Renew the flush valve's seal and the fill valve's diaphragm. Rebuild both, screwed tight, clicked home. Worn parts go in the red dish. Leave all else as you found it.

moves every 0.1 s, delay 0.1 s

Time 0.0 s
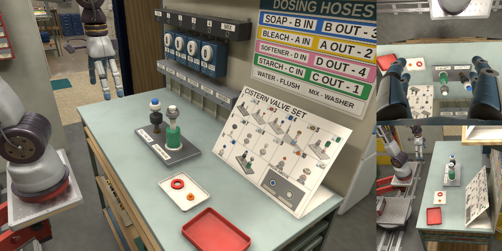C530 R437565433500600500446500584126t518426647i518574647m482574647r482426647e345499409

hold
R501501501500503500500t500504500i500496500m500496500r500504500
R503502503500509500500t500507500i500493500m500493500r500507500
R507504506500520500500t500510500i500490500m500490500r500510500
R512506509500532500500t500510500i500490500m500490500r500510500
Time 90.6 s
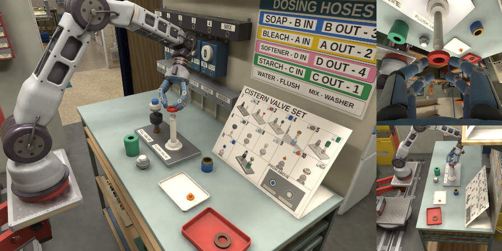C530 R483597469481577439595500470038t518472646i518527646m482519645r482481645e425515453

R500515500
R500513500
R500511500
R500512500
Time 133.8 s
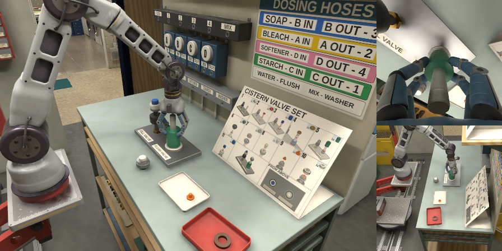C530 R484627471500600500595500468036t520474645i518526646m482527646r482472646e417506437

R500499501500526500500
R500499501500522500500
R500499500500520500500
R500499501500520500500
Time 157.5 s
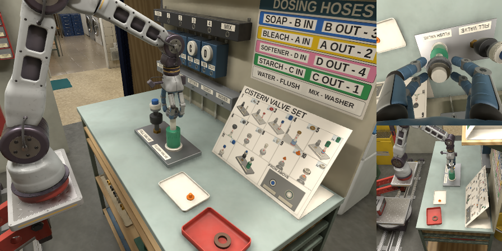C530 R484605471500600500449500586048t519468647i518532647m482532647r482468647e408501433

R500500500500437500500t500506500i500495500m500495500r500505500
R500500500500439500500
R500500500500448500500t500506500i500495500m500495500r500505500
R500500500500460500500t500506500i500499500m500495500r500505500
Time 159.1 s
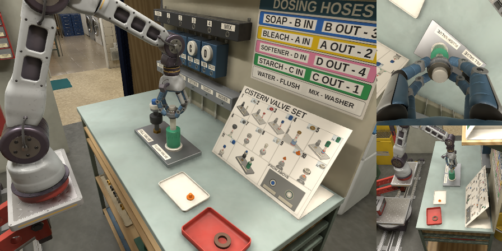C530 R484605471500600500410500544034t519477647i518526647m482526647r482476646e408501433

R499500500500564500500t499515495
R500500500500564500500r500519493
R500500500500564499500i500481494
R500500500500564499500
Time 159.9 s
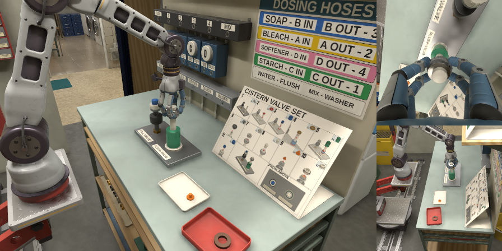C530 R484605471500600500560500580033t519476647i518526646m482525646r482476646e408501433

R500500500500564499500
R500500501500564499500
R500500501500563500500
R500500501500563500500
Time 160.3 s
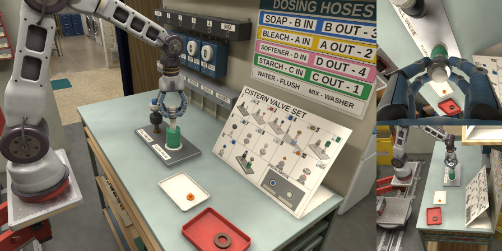C530 R484605471500600500600500504033t519476647i518526646m482525646r482476646e408501432

R500500500500564499500
R500500500500564499500
R500500500500564500500
R501500500500564500500
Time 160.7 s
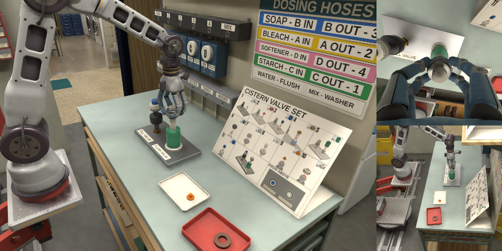C530 R484605471500600500567500426033t519476647i518526646m482525646r482476646e408501432

R501500500500564500500
R500500500500563500500t500508498i500490498m500490498r500510498
R500500500500563500500t500499500i500499500m500499500r500501500
R500500500499558500500i500501500m500501500r500499500
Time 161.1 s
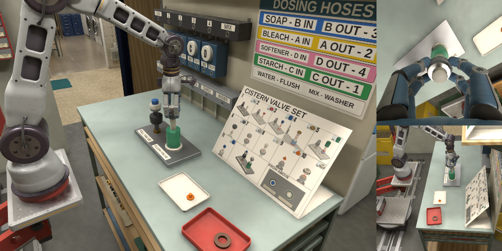C530 R484605471500600501485501401033t519476647i518526646m482525646r482476646e408501432

R501500500499548500500
Rt500500499i500501500m500501500r500500499
R500500500500496500500t500499500r500499500
R500500500500470500500t500495500i500505500m500504500r500495500
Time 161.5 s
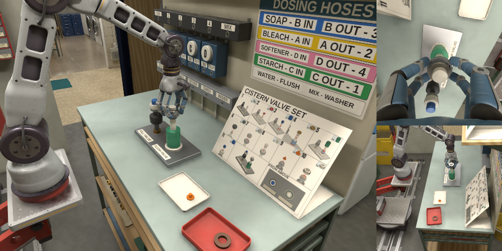C530 R484605471500600500429500430037t519474647i518528647m482528647r482474646e408501433

R500500500500452500500t500492500i500507500m500506500r500493500
R500500500500443500500m500507500
R499500499500440500500t499497500i500502500m500503500r500497500
R499500499500440501500t499500500i500499500m500499500
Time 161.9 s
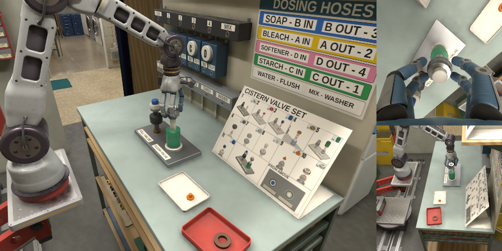C530 R484605471500600500478500403050t519467647i518533647m482533647r482468646e408501433

R500500500500440501500i500498500m500498500r500501500
R501500500500440500500t500501500
R500500500500440500500
R500500500500440500500
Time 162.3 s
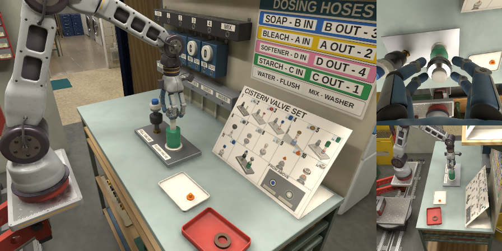C530 R484605471500600500557500418049t518467647i518533647m482532647r482468646e408501433

R500500500500440501500
R500500500500440501500t500503500i500496500m500496500r500503500
R500500500500440500500t500505500i500495500m500495500r500505500
R500500500500445500500t500505500i500495500m500495500
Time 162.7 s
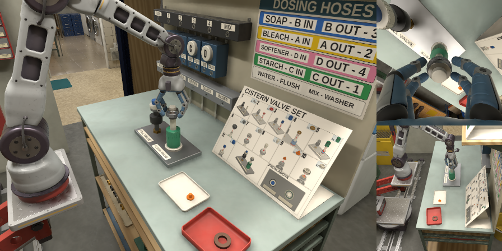C530 R484605471500600500599500487048t518468647i518532647m482532647r482468646e408501433

R500500500500455500500t500505500i500495500m500494500r500505500
R500500500500470501500t500505500i500495500m500494500r500505500
R500500500500486500500t500501500i500495500m500494500r500500501
R500500500500496500500t500503499i500496499m500495499r500503499
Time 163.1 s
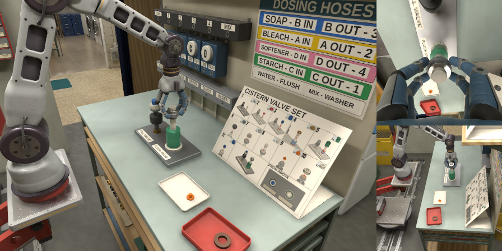C530 R484605471500600500587500549037t518474647i518527647m482526647r482473647e408501433

Rt500508497i500488496m500488496r500512496
Rt500514495i500481493m500481493r500520493
R500500500500503500500t500519493i500474490m500474489r500526490
R500500500500514500500t500529487i500460480m500459479r500540480
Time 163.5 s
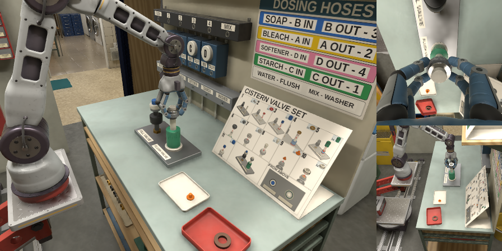C530 R484605471500600500586500552034t519475646i518525646m482525647r482474646e408501433

R500500500500527500500t500536481i500452470m500451469r500548471
R500499500500541500500i500452470r500548471
R500499500500549500500i500452470
R500499500500549500500r500548471
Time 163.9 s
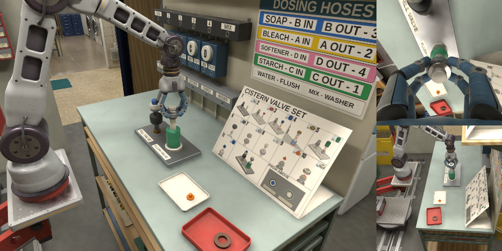C530 R484605471500600500598500521030t520477645i518524646m482523646r482476646e408501433

R500499500500543500500t498534483
R500499500500536500500
R500499500500530499500
R500499500500525499500
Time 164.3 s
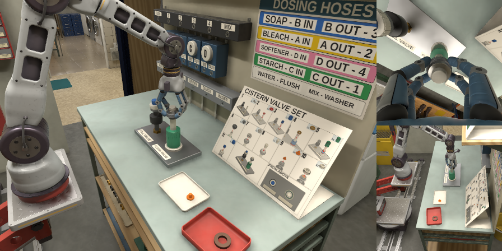C530 R484605471500600500592500461030t520478645i518524646m482523646r482476646e408501433

R500499500500522500500
R500499500500520500500
R500499500500520500500
R500499500500520500500
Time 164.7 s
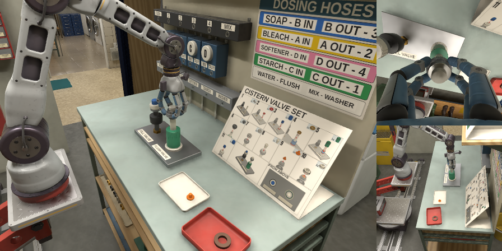C530 R484605471500600500575500433030t520478645i518524646m482523646r482476645e408501433

R500499500500520500500
R500499500500520499500
R500499500500520499500
R500499500500520500500
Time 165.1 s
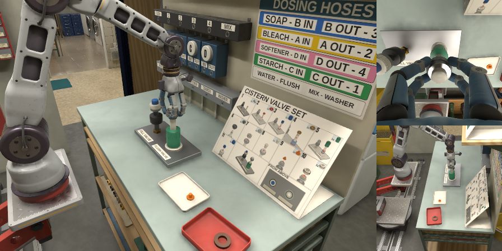C530 R484606471500600500553500415030t520478645i518524646m482523646r482476645e408501433

R500499500500520500500t498533483i501452470m501452469r501548471
R500499500500520500500
R500499500500520500500i501452470m501452469r501548471
R500499500500520500500i501452470m501451469r501548471
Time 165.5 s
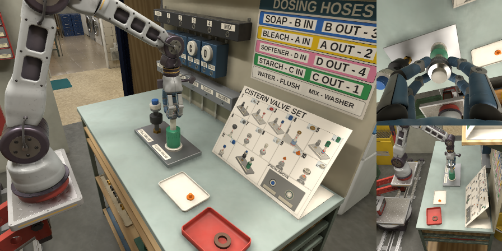C530 R484606471500600500528500404030t520478645i518524646m482523646r482476645e408501433

R500499500500520499500i501452470m501451469r501548471
R500499500500520499500i501452470m501451469r501548471
R500499500500520500500i501452470m501451469r502548471
R500499500500521500500i502452470m502451469r502547471
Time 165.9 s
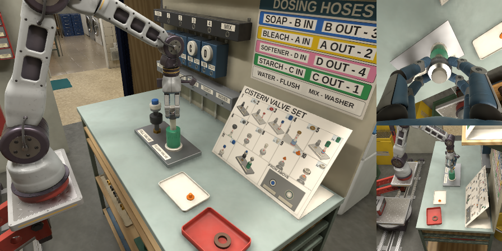C530 R484606471500600500501500400030t520477645i518524646m482523646r482476645e408501433

R500499500500520500500i502452470m502451469r502547471
R500500500500498500500i502452470m502451469r502547471
Rt499535482i502452470m502451469r502546472
Ri502452470m502451469r502547471
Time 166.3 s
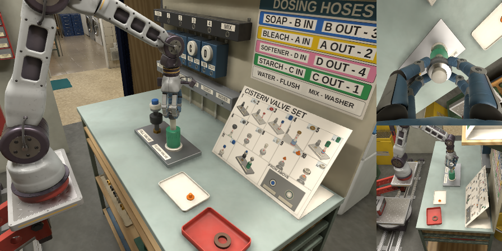C530 R484605471500600500487500401030t519477645i518523646m482524646r482477645e408501433

R500500500500503500500t498534483i502452470m502452469r502547471
Ri502452470m502452469r502547471
Rt498530486i502457476m502457475r502542477
Rt499513495i501480493m501480493r501519493
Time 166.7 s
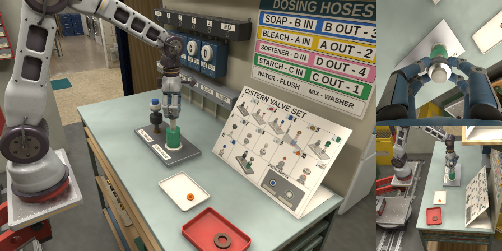C530 R484606471500600500490500401030t520477645i518523646m482523646r482477645e408501433

Rt501500500i500500501m500499500r500500501
Rt500499500m500501500
Ri500501500r500500499
Rt500500499r500500499
Rt500499500i500501499m500501500r500499499
Rt500497500i500502499m500503500r500497500
Ri500502499
Ri500502500
Rt499500500i500501500
Rt499499501i500502501m500501500
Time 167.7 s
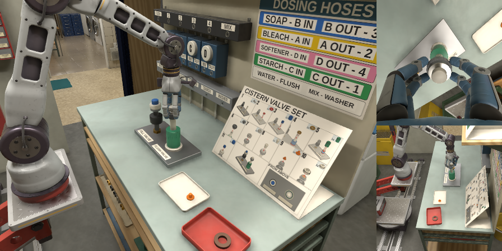C530 R484606471500600500489500401043t519471646i518530646m482529646r482471646e408501433

Rm500501500r500499501
Rt499498501r500498501
Rm500501500
hold
R500498500t500497500i500503500m500503500r500498500
R500493500r500497500
R500485500500501500500
R500475500500504500500
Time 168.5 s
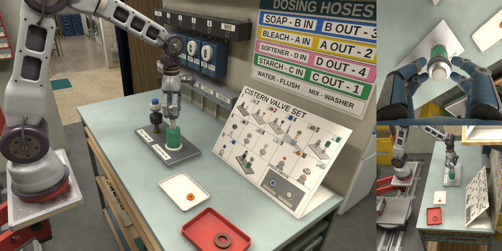C530 R484604471500600500489500401048t518468647i518532647m482532646r482468647e408501432

R498470503500507500500
R494473510500509500500
R488483520500510500500
R480494532500512500500
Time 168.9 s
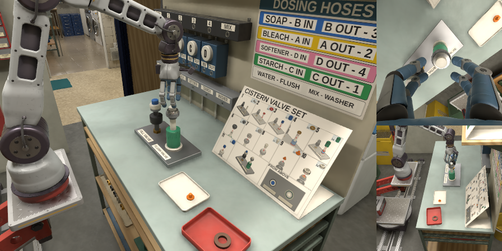C530 R482593474500600500479500402049t519467647i518533647m482532646r482467647e404500431

R473504542500514500500
R470513547500516500500
R470517546500516500500
R474517540500514500500
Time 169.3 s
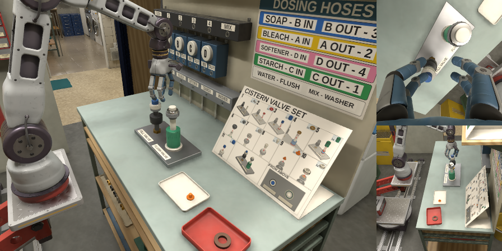C530 R471595490500600500460500408049t519467647i518533647m482532646r482467647e401500435

R480514532501511500500
R487510522501507500500
R492506513501504500500
hold
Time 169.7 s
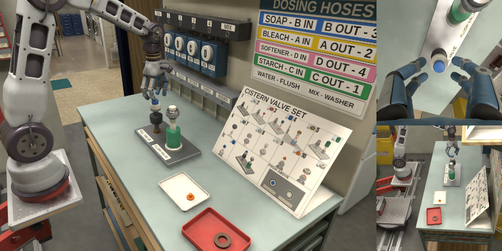C530 R464601502501600500448500415049t519467647i518533647m482532646r482467647e401501441

hold
hold
hold
hold
R499504500
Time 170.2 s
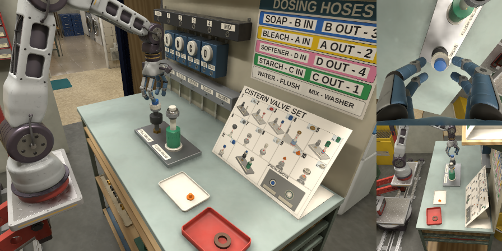C530 R463601503500600500447500415049t519467647i518533647m482532646r482467647e401501442

R499509500
R498517500
R499521499t500502500i500498500m500498500r500502500
R499520499t500505500i500495500m500495500r500505500
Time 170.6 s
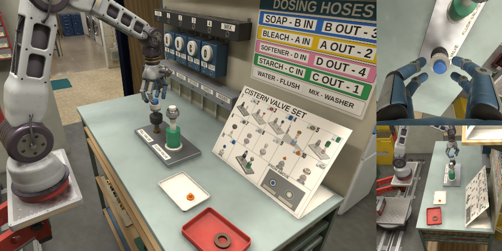C530 R463606503500600500447500415049t519467647i518533647m482532646r482467647e402502442

R500514499
Rt500505500i500495500m500495500r500505500
R500502500t500505500i500495500m500495500r500505500
Rt500505500i500495500m500495500r500505500
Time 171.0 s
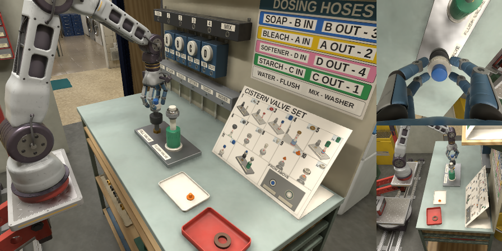C530 R463610503500600500447500415039t519473647i518528647m482527646r482472647e404503444

Rt500505500i500495500m500495500r500505500
Rt500505500i500499500m500499500r500501500
Rt500513495i500480493m500481493r500520493
Rt500527487i500462481m500462481r500538481
Rt500531483i500455474m500456474r500544474
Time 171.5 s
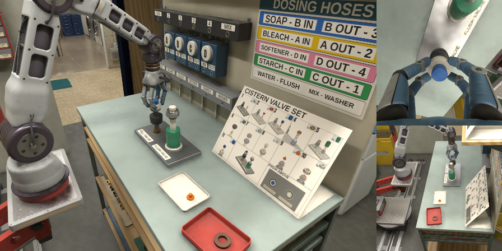C530 R463611503500600500447500415029t519478646i518523646m482523646r482477646e403503444

Rt499533482i500454472m500454472r500546472
Rt499533481i500453470m500453470r500547470
Rr500546471
R500499500500501500500
R500499500500499500500
R500499500500488500500
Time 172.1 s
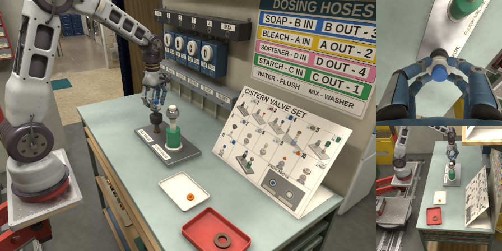C530 R463611503500600500448500415026t520480645i518522645m482522645r482478645e404503444

R500499500500473500500
R500499500500456500500
R500499500500444500500
R501499500500437500500
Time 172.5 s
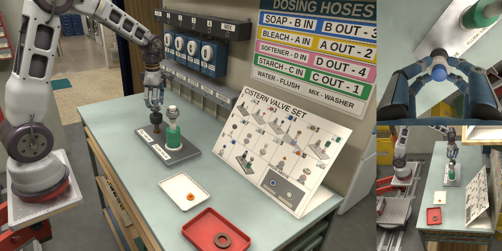C530 R463611503500600500489500401025t521480645i518522645m482521645r482479645e404503444

R501499500500436500500
R501499500500436500500
R500499501500436500500
R500499501500436500500
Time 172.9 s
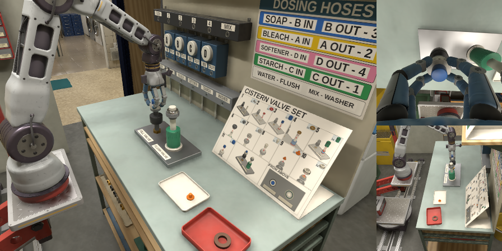C530 R463611502500600500570500428025t521480645i518522645m482521645r482479645e404503444

R500499501500436501500
R501499500500436501500
R500499501500437501500
R500499501500437500500
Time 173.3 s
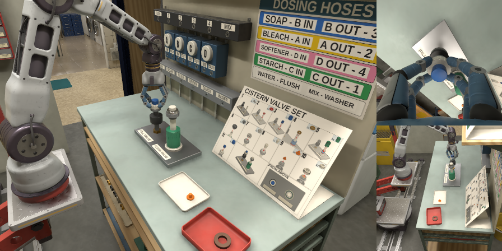C530 R463611502500600500600500509025t521480645i518522645m482521645r482479645e404503444

R500499501500436500500t497532482i501453469m501455470r501546471
R500499501500436501500i501453469m501455470r501546471
R500499501500436501500i501453469m501455470r501546471
R500499501500437501500i501453470m501454471r501546471
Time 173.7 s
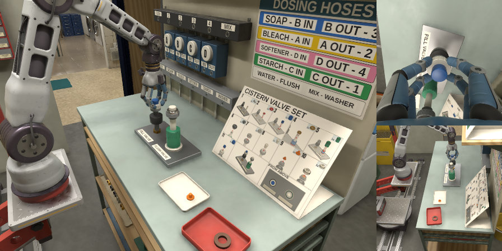C530 R463611503500600500557500582025t520480645i518522645m482521645r482479645e404503444

R500499501500437500500i501453470m501455471r501546471
R500499500500436500500i501453470m501455471r501546471
R499499500500436500500i502453470m502455471r502546471
R499499500499436500500i502453470m502454471r502545471
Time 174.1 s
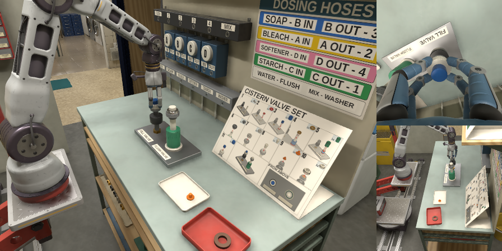C530 R463610503500600501472499596025t520480645i518522645m482521645r482479645e404503444

R499499501499436500500i502453469m502454470r502545471
R500499500499436500500i502453469m502454470r502545471
R500499500500437500500t498525488i502462480m502463481r502537481
R500499500500437500500t499509497i501485496m501486496r501514496
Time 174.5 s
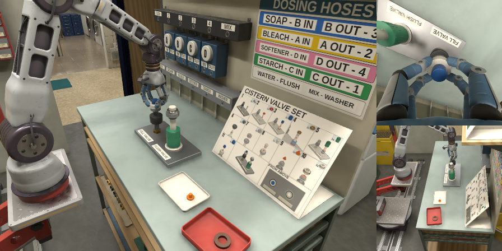C530 R463610503500600500408500540025t520480645i518522645m482521645r482479645e404503444

R500499500499438500500t500499500i500500501m500500501r500500501
R500499500499447500500m500501500
R500500500500460500500i500500499r500500499
R500500500500477500500t500500499i500500499m500500499r500500499
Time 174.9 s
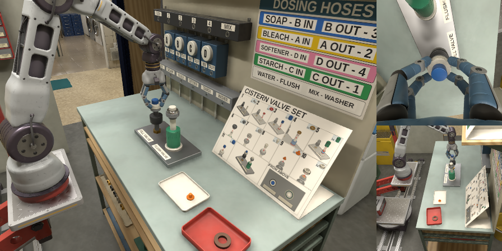C530 R463610503500600500407500463030t521478646i518524647m482523646r482477647e404503444

Rt500498500i500501499m500501499r500498499
Rt499493501i500505500m500506500r500494500
Rt498491501i500506500m500508500r500492500
Rt498492501i500507500m500508501
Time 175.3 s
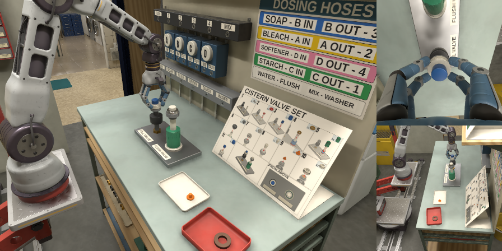C530 R463610503500600500413500451037t520474646i518527646m482526646r482473646e404503444

R500500500500501500500t499497501i500503501m500504501r500497501
R500500500500511500500m500501501
R500500500500524500500t500501500
R500500500500541500500i500499500m500499500
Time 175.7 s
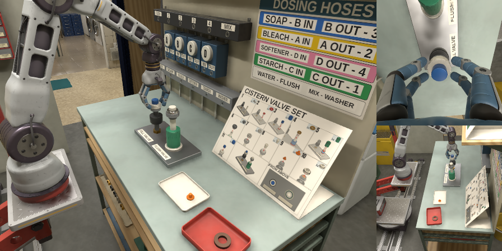C530 R463610503500600500409500459047t519469647i518532647m482532647r482469647e404503444

R500500500500554500500
R500501500500562500500
R500500500500563500500
R500500500500563500500
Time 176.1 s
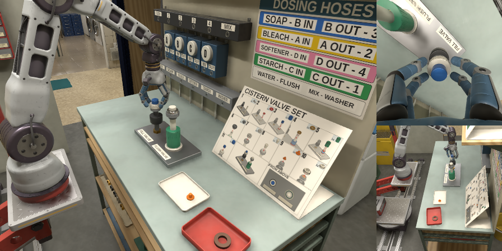C530 R463610503500600500405500532046t519469647i518531647m482531647r482469647e404503444

R500500500500563499500
R500500500500564499500
R500500500500564500500
R500500500500563500500
